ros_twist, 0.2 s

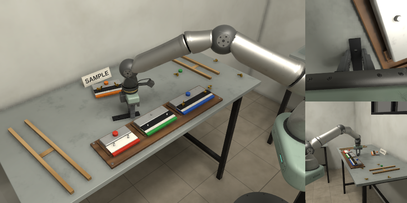R 724 -58 14, 1 0 -100, -47 88 0, 25. Camera 481 813 768, 13 -78 -61, -99 -17 0

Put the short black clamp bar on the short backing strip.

twist: {linear: {x: -0.003, y: 0.014, z: 0.083}, angular: {x: 0.00, y: 0.00, z: 0.04}}
gripper: {position: 0.000}
